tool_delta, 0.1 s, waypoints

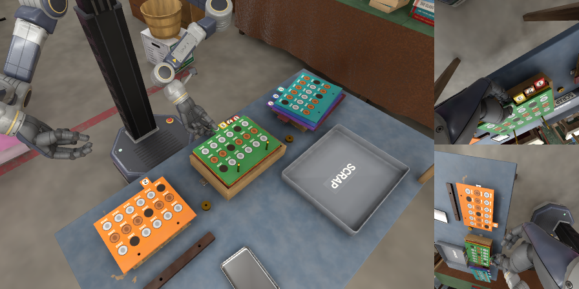R -335 514 414, 96 20 20, -20 98 -4, 19, tips 15 30 124, 24 64 125, 6 64 125, -10 40 66, -22 40 59. L -21 665 591, 78 10 -62, 7 -99 -7, 0, tips 15 -40 124, 24 -55 126, 6 -55 124, -10 -40 65, -22 -39 59. Base. Camera 727, -2 79 62, 100 2 0

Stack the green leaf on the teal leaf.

R500500500500500500501t500500500i500501500m500500499r500500500l500500500 L500502500495500499501t507457472i493529485m498520488r500500496l501499497 B500500500
